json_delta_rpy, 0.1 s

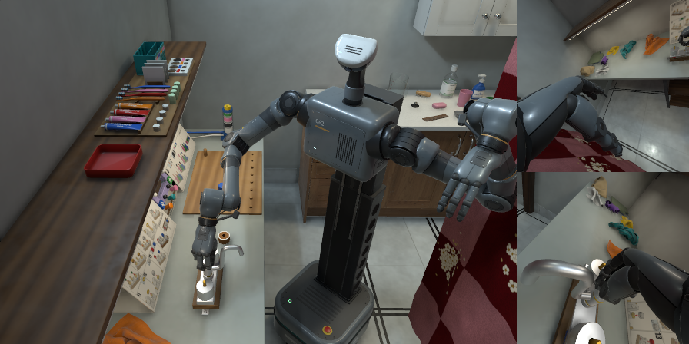R 616 -131 126, 0 2 -100, 89 46 1, 0, tips 27 49 116, 25 59 123, 6 64 124, -14 43 57. L 268 444 543, 0 -1 -100, -100 0 0, 96, tips 17 13 122, 29 -106 123, 6 -107 125, -18 -107 121. Base. Camera 1126 590 1158, -58 -55 -60, -69 72 0

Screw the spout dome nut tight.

{"right": {"grip": 0.14, "thumb": {"thumb_x": 0.3, "thumb_y": -1.1, "thumb_z": 0.2}, "index": {"index_x": 0.0, "index_y": 1.3, "index_z": 0.1}, "middle": {"middle_x": 0.0, "middle_y": 1.2, "middle_z": -0.2}}, "base": {"forward": 0.1, "left": 0.0, "turn_left": -0.1}}
